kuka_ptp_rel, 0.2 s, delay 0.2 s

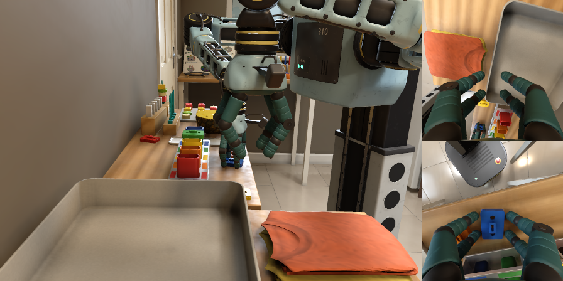R joints 96 27 -116 125 80 -68 43, 315 -58 15, 0 0 -100, 56 83 0, 45, tips 19 -31 131, 19 30 131, -19 30 131, -19 -30 131. L joints 93 69 -80 98 -87 103 20, 467 362 200, 0 0 -100, 99 -16 0, 25, tips 19 21 131, 19 -21 131, -19 -20 131, -19 21 131. Torso joints 703. Base. Camera 702 835 367, -32 -90 -29, -94 34 1

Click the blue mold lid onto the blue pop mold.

R: PTP_REL {A1 0.96, A2 0.46, A3 0.91, A4 0.78, A5 1.30, A6 -0.77, A7 -0.16}
R: GRIP(21.2)
R: SET_thumb({thumb_x 0.0, thumb_y 2.6, thumb_z 0.1})
R: SET_index({index_x 0.0, index_y -2.9, index_z 0.1})
R: SET_middle({middle_x 0.0, middle_y -0.1, middle_z 0.0})
R: SET_ring({ring_x 0.0, ring_y -0.3, ring_z 0.1})
